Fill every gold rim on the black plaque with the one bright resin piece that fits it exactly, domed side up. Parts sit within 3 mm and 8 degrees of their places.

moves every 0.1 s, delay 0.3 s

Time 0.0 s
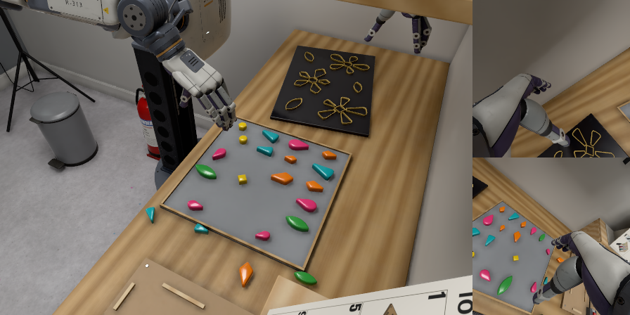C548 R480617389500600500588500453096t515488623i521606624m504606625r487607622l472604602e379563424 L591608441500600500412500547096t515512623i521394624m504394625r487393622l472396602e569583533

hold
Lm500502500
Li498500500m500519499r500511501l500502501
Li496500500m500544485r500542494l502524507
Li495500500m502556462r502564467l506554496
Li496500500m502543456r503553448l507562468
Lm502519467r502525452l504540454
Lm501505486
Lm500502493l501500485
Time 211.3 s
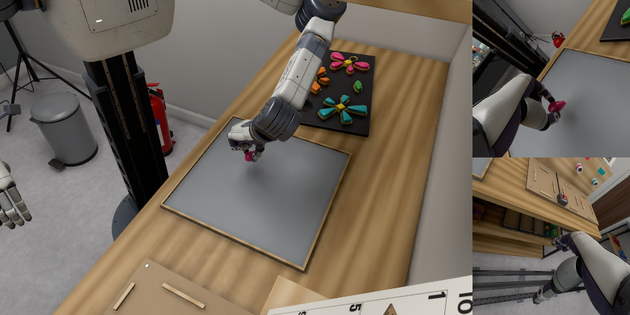C548 R370660365500600500559500419096t515488623i521606624m504606625r487607622l472604602e296557405 L505664404500600500563500422008t515468624i516435625m507455563r490458556l478459552e546593450

L526500525500480500500
L525500526500480500500
L524500526500480500500
L524500526500480500500
L525500526500480500500
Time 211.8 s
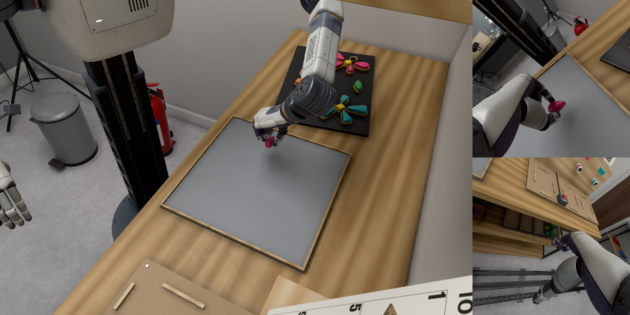C548 R370660365500600500559500419096t515488623i521606624m504606625r487607622l472604602e296557405 L519664416500600500586500450008t515468624i516435625m507455563r490458556l478459551e552590472

L524500527500480500500
L524500527500480500500
L524500527500480500500
L524500527500480500500
L523500527500480500500
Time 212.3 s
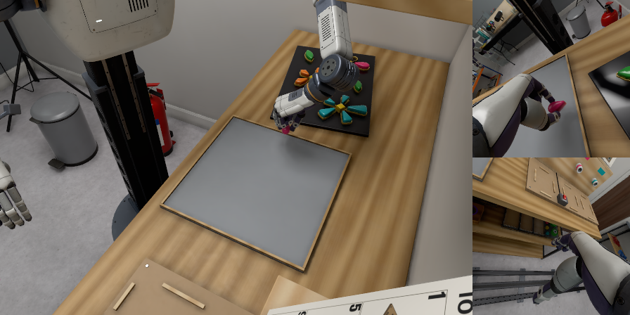C548 R370660365500600500559500419096t515488623i521606624m504606625r487607622l472604602e296557405 L531664430500600500599500483008t515468624i516435625m507455563r490458556l478459551e552584493

L523500527500480500500
L522500527500480500500
L523500528500479500500
L522500528500480500500
L522500528500480499500
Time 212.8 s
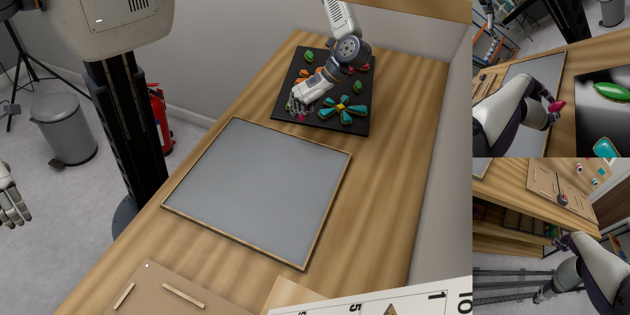C548 R370660365500600500559500419096t515488623i521606624m504606625r487607622l472604602e296557405 L544664443500600500598500519008t515468624i516435625m507455563r490458556l478459551e549576509

L522500528500480499500
L522500529500480500500t501492498r500499500l500499500
L521500529499480500500
L521500529500480500500
L521501529500480500500
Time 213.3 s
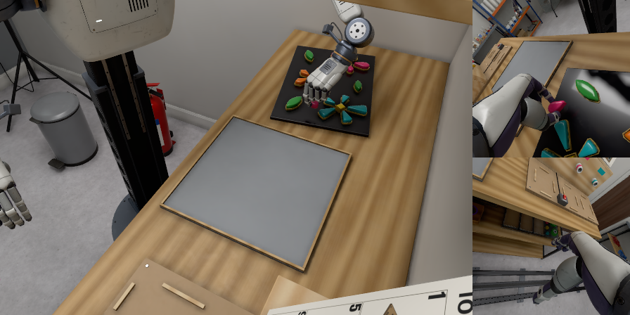C548 R370660365500600500559500419096t515488623i521606624m504606625r487607622l472604602e296557405 L556664458500600500585500553008t515468624i516435625m507455563r490458556l478459551e545568521

L521500529500480500500
L520500530500480499500
L520500530500480499500
L520500530500480500500e493493509
L520500530500480500500
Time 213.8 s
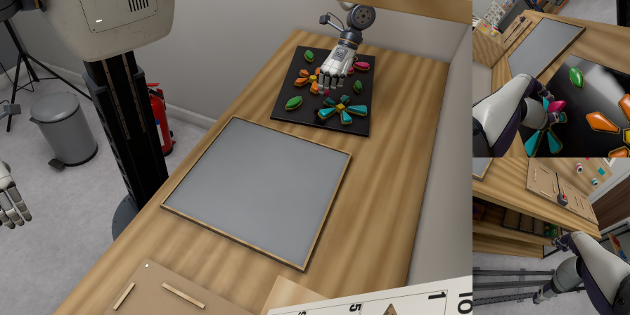C548 R370660365500600500559500419096t515488623i521606624m504606625r487607622l472604602e296557405 L567664472500600500561500580008t515468624i516435625m507455563r490457556l478458551e541560527

L518500526500482500500
L515500525500484500500
L514500523500485499500
L516500525500483499500
L517500527500482500500
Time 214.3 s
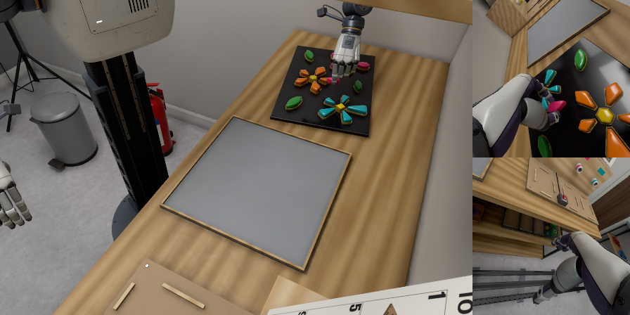C548 R370660365500600500559500419096t515488623i521606624m504606625r487607622l472604602e296557405 L577664487500600500530500595008t515468624i516435625m507455563r490457556l478458551e538557531

L517500529500481500500
L516500527500482500500
L510501516500489500500
L503501506
hold
